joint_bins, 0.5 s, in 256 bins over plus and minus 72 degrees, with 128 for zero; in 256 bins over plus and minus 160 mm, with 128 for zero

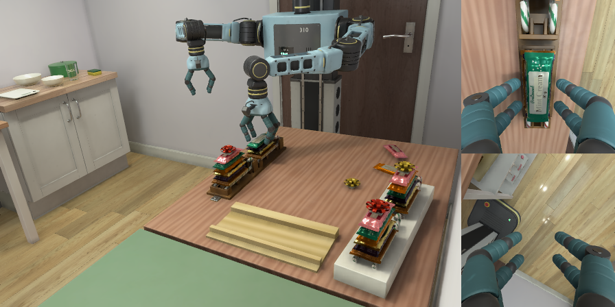R joints 103 68 -93 117 -81 96 -79, 418 -272 170, 0 1 -100, 61 -79 -1, 44, tips 19 -30 131, 19 31 132, -19 29 131, -19 -29 131. L joints 83 10 -83 56 -99 91 -46, 582 63 82, 0 0 -100, -1 -100 0, 48, tips 18 32 130, 19 -32 131, -19 -32 131, -19 32 131. Torso joints 642. Base. Camera 1586 605 544, -76 -50 -41, -52 85 -8

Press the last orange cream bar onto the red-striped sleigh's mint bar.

128 128 128 128 128 128 128 100 128 128 128 128 128 128 128 128 128 128 128 128 126 163 131 158 130 131 150 110 128 128 128 128 128 128 128 128 128 128 128 128 128 128 128 128
